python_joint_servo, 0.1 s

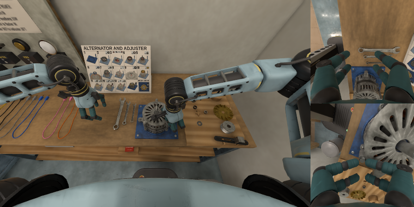R joints 102 30 -109 123 -91 78 -113, 353 -77 111, 3 -8 -100, 91 41 0, 10, tips 19 -13 109, 19 13 109, -19 13 109, -19 -13 109. L joints 108 73 -108 128 -86 86 54, 379 260 164, 1 0 -100, 100 0 1, 55, tips 19 35 132, 19 -36 131, -19 -35 131, -19 35 131. Torso joints 740. Base. Head 0 54. Camera 126 1 578, 58 0 -81, 0 -100 0
right.servo_j([1.775, 0.531, -1.909, 2.143, -1.582, 1.362, -1.976])
right.gripper.move(0.010)
right.move_thumb(0.019, -0.013, 0.109)
right.move_index(0.019, 0.013, 0.109)
right.move_middle(-0.019, 0.013, 0.109)
right.move_ring(-0.019, -0.013, 0.109)
left.servo_j([1.888, 1.266, -1.879, 2.233, -1.506, 1.505, 0.946])
left.gripper.move(0.055)
left.move_thumb(0.019, 0.035, 0.132)
left.move_index(0.019, -0.036, 0.131)
left.move_middle(-0.019, -0.035, 0.131)
left.move_ring(-0.019, 0.035, 0.131)
torso.move(0.740)
base.move(0.000, 0.000, 0.000)
head.move(0.001, 0.950)

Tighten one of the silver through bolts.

right.servo_j([1.770, 0.529, -1.909, 2.141, -1.606, 1.352, -2.231])
right.move_middle(-0.019, 0.013, 0.108)
left.move_thumb(0.019, 0.036, 0.131)
left.move_index(0.019, -0.035, 0.131)
left.move_ring(-0.019, 0.034, 0.131)
head.move(0.000, 0.950)
